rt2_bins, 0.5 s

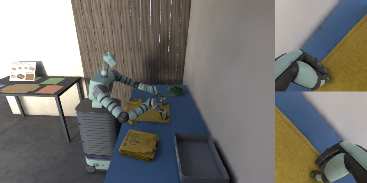R 659 -198 15, 10 0 -99, 99 -5 10, 14, tips 13 26 104, 18 52 105, 3 52 106. L 673 52 13, 11 0 -99, -99 5 -11, 0, tips 13 -35 103, 18 -46 104, 4 -48 104. Base. Camera 550 -1417 848, -10 90 -42, 100 10 -2

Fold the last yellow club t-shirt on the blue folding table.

0 147 127 128 128 128 128 212 128 128 129 128 128 128 128 128 128 148 127 128 128 128 128 241 128 130 128 128 127 128 128 128 129 128 128 128
